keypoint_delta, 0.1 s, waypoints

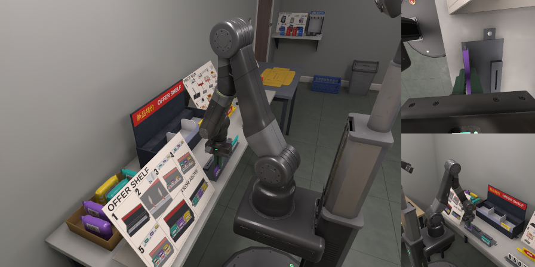R 54 733 872, 1 100 0, -90 1 43, 8. Base. Camera 784, -2 54 84, 100 4 0

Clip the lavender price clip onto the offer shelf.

R498453505490501503505500496 B501500500
